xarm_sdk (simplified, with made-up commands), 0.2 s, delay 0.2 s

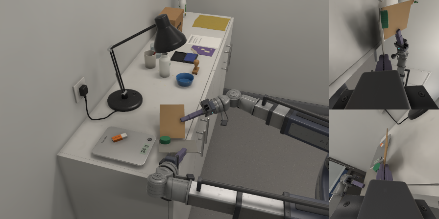R 694 -195 905, 77 59 -22, 17 -53 -83, 1. L 649 -28 891, -12 -95 -28, 9 -30 95, 1. Camera 478 756 1725, 24 -75 -62, -95 -30 0
right.set_servo_cartesian([693.6, -195.2, 905.4, -105.0, -30.4, -44.7])
right.set_gripper_position(9)
left.set_servo_cartesian([649.2, -28.2, 891.0, 106.6, 7.2, -5.1])
left.set_gripper_position(9)

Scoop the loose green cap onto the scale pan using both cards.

right.set_servo_cartesian([692.0, -212.7, 910.6, -103.0, -26.9, -45.6])
right.set_gripper_position(0)
left.set_servo_cartesian([647.4, -23.2, 909.4, 102.2, 5.5, -5.5])
left.set_gripper_position(2)
